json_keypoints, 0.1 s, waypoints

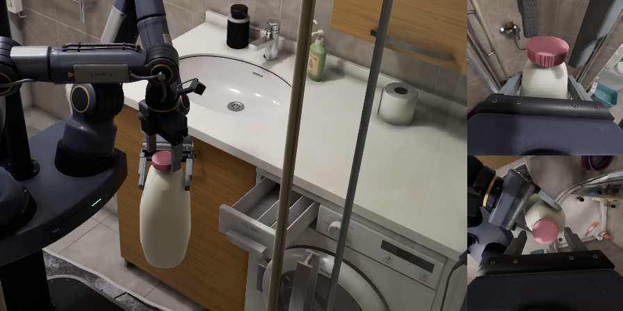R 439 30 302, 1 0 -100, 97 -22 1, 78. L 440 31 223, 55 -77 -33, -82 -57 -3, 90. Camera 1236 -885 1219, -45 66 -60, 81 59 5
{"right": {"points": [438.5, 29.8, 421.9, 391.5, 40.6, 301.7, 486.8, 18.6, 302.2]}, "left": {"points": [373.6, 123.4, 261.9, 394.6, -0.5, 221.4, 484.6, 62.6, 224.3]}}

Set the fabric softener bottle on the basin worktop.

{"right": {"points": [430.6, 23.7, 441.9, 382.0, 35.0, 321.7, 480.1, 12.3, 322.1]}, "left": {"points": [373.7, 123.4, 261.7, 398.5, 2.0, 221.7, 481.0, 59.9, 224.4]}}
